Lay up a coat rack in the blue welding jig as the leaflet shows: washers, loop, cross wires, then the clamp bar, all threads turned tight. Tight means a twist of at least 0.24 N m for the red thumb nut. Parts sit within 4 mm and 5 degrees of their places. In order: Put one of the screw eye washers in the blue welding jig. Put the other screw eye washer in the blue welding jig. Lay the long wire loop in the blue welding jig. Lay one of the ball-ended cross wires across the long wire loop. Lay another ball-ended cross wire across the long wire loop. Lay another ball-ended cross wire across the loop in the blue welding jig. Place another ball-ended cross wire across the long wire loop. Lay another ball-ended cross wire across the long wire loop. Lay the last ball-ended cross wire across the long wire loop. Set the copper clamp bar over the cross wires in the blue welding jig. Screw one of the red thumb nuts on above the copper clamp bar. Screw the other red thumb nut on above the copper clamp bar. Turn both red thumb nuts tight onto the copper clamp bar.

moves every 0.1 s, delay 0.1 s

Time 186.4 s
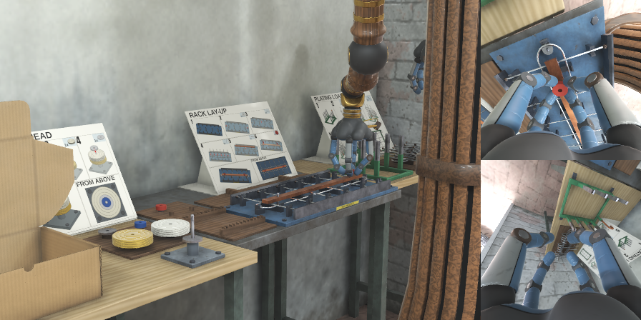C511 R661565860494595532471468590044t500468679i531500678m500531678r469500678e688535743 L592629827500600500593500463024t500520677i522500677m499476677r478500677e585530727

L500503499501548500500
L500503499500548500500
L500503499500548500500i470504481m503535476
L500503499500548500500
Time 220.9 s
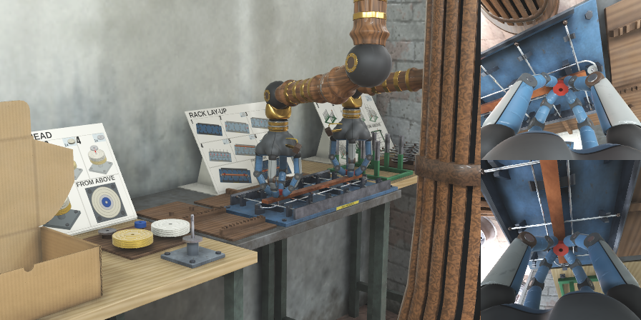C511 R591630827500600500517500598024t500479678i521500678m500522677r478499678e670534763 L527630757500600500460500409023t500521678i522498678m499479677r479501677e576533669

R501497501500547500500 L502498499500546501500
R501497501501548501500 L501497499500546500500
R502498501501548501500 L501497499500546500500
R502498501500547500500 L501497499500546501500e483497494
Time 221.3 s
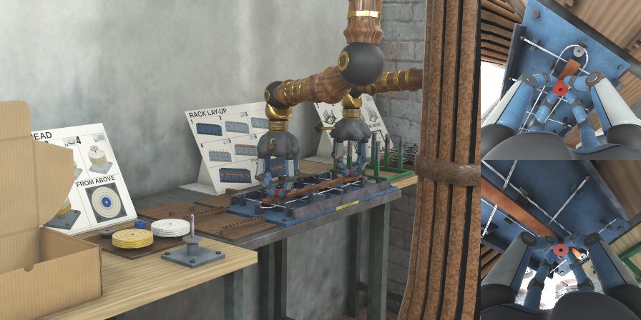C511 R591630827500600500578500562024t500479678i521500678m500522678r478500678e670534763 L527630757500600500410500456023t500521678i522498678m499479677r479501677e571532666

R502497501500547500500 L501497499500546501500i473504483r524497485
R501497500500548500500 L501497498500546500500
R501498500500548500500 L501497498500546500500
R502497500500536500500 L501497499500548500500
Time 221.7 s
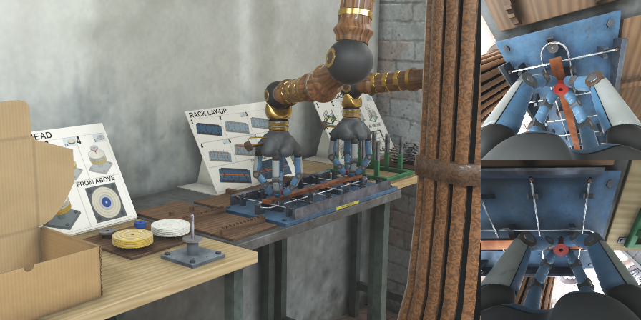C511 R591630827500600500600500494024t500479678i521500678m500522678r478500678e670534763 L528630757500600500403500525023t500522678i522499678m499479677r479501677e564531664

R502497500501517500500 L501497499500550500500
L501497499500540500500
L501497499501519500500
hold
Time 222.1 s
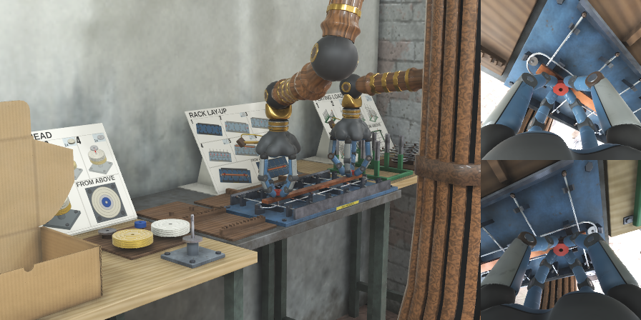C511 R591630827500600500596500471024t500479678i521500678m500522678r478500678e670534763 L528630757500600500437500578023t500522678i522499678m500479677r479500677e555528662

L501497499500500501500
hold
Lt499483491i476503486m502523486r521497488
Rt500509495i487499493m501487493r514501492 L501497499500499500500t500491496i487502494m501512494r511499495
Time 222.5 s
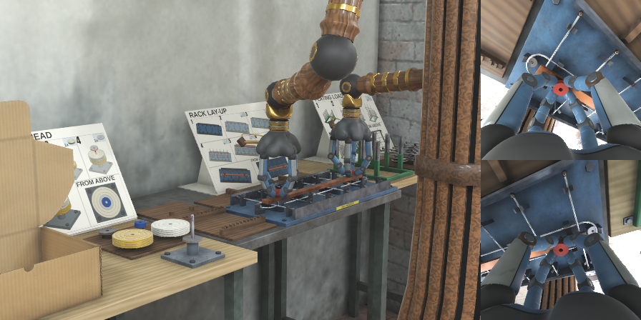C511 R591630827500600500596500471024t500479678i521500678m500522678r478500678e670534763 L528630757500600500438500578023t500522678i522499678m500479677r479500677e554528661

R501497500500499500500t500499500i499500500m500499500r501500500 L501497499500498500500t500500499i499500500m500501500r501500500
R501497500500497500500i501500500m500501500r499500500 L501497499500497500500t500501500i501500500m500499500r499500500
R502498500500496500500t500499500i501500500m500501500r499500500 L501498499500497500500t500501499i501500499m500499499r499500499
R502499500500491500500t500498499i502500499m500501499r499500499 L501499499500491500500t500501499i501500499m500498499r499500499
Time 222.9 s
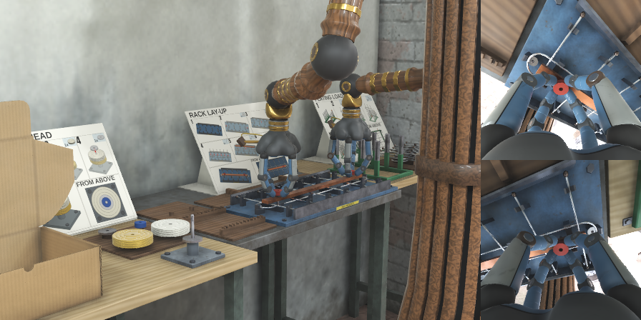C511 R591629828500600500596500474028t500477678i523500679m499524679r475499679e670534763 L528629757500600500435500576027t500524678i524499679m500477678r477501678e555528661

R501499499500482500500t500498499i503500499m500502499r498500499 L501499500500482500500t500502499i502500499m500498499r498500499
R501499499500471500500t500495500i506500500m501505500r495501499 L501499500500472500500t500505500i506500500m500495500r495500500
R502500499500461500500t500495501i506500501m501505501r495501500 L501499499500461500500t500505501i505501500m500495501r494500500
R502500500500455500500 L501499499500454500500i504501501r495500501
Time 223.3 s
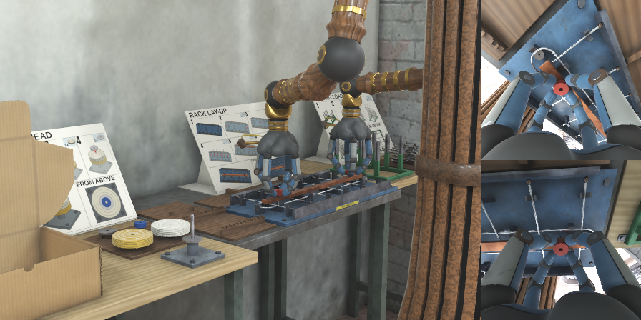C511 R591629828500600500600500507035t500473678i527500678m500527678r472500678e670534763 L527630757500600500414500551034t500527678i527499678m500474677r473500678e559529662

R501499500500452500500t500498501r499500501 L502499501500452500500m500497501r498500501
R501499499500452500500 L502499500500452500500
R501499499500452500500 L501499500500453501500
R501500499500452500500i501500500 L501499500499453500500
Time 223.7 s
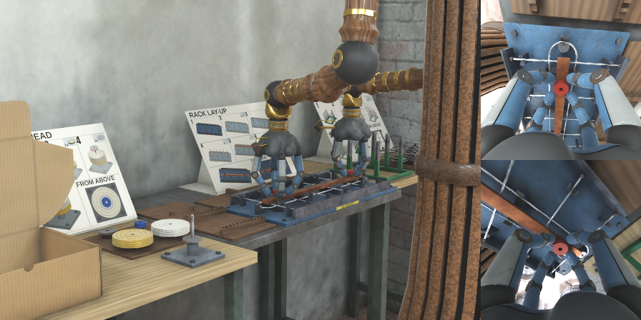C511 R592629828500600500570500572040t500470679i529500679m500530679r470500679e670534763 L527629757500600501402500480040t500530679i530500679m500470678r470500679e568531665

R501500500500453500500 L501499499500452500500
R501499500500453500500 L501499500500452500500
R501499500500452500500 L501499500500453500500
R501499499500452500500 L502499500500453500500
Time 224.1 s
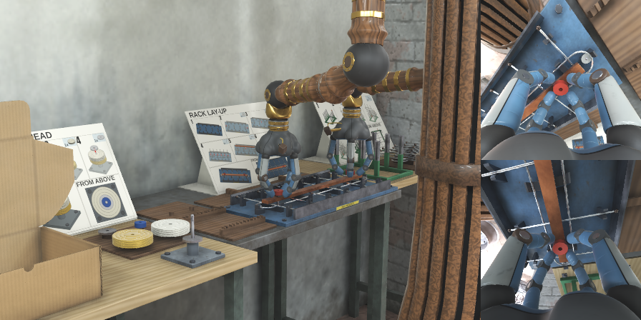C511 R591629828500600500504500600040t500470679i530500679m500530679r470500679e670534763 L527629757500600501440500420040t500530679i530500679m500470678r470500679e574532667

R501499499500452500500 L501499499500452500500
R501499500500452500500 L501499499500452500500
R501500500500453500500 L501499500500452500500
R501499500501453500500 L501499500500453500500e505501506
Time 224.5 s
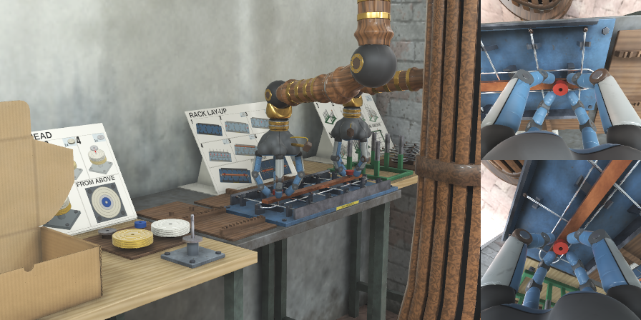C511 R592629828499600500436500577040t500470679i530500679m500530679r470500679e671534764 L528629757500600500509500400040t500530679i530500679m500470678r470500679e579533670

R501499499501452500500 L501499500500453500500
R501499499500452499500 L501500499500452500500
R501500500500453499500 L501500499500452500500
R501499500500453500500 L501499499500453500500
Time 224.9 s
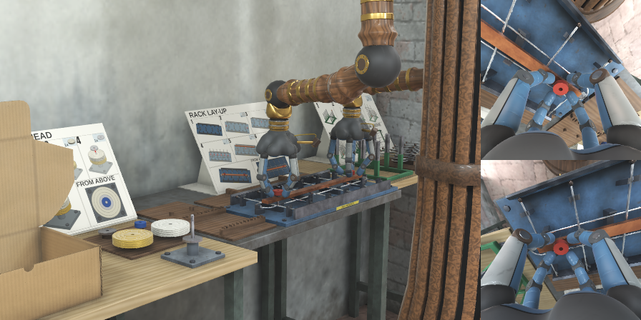C511 R592629828500600500401500515040t500470679i530500679m500530679r470500679e671534764 L527629757500600500574500432040t500530679i530500679m500470678r470500679e582533672

R501499499500452500500 L501499499501453500500
R501499499500452500500 L501499500501452500500
R501500499501452500500 L501499500500452500500
R501499500501452500500 L501499500500452500500
